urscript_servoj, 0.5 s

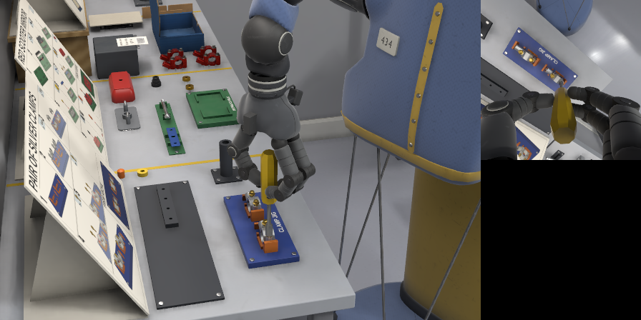R joints 125 11 -109 115 -64 26 94, 595 109 134, -1 1 -100, -18 98 1, 18, tips 0 -21 158, 15 19 160, -15 20 160. Torso joints 515. Base. Camera 1287 977 813, -52 -70 -49, -80 60 -2
servoj([2.1813, 0.1846, -1.8964, 2.0010, -1.1253, 0.4607, 1.6398])
rq_move(224)
set_thumb([0.000, -0.021, 0.158])
set_index([0.015, 0.019, 0.160])
set_middle([-0.015, 0.020, 0.160])
set_torso([0.515])
set_base([0.000, 0.000, 0.0000])

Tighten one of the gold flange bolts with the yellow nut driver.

servoj([2.1163, 0.1993, -1.8235, 1.9934, -1.2158, 0.4372, 2.6082])
rq_move(249)
set_thumb([0.000, -0.018, 0.157])
set_index([0.015, 0.016, 0.159])
set_middle([-0.015, 0.015, 0.158])
set_base([0.000, 0.000, 0.0004])
